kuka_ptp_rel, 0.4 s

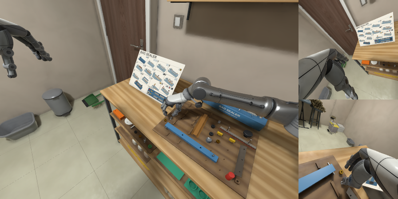R joints 63 54 -64 110 92 -50 -18, 608 -86 68, -1 7 -100, 18 98 7, 28, tips 15 28 134, 25 72 135, 7 73 135, -11 43 72. L joints 54 112 -19 131 102 -76 48, 473 400 413, 0 0 -100, -100 0 0, 104, tips 9 10 133, 25 -112 135, 6 -113 135, -11 -113 131. Torso joints 661. Base. Camera 140 6 569, 76 4 -65, 6 -100 0

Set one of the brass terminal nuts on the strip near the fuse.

R: PTP_REL {A1 0.96, A2 -2.69, A3 -0.63, A4 -1.29, A5 0.64, A6 -1.90, A7 -3.50}
R: GRIP(28.2)
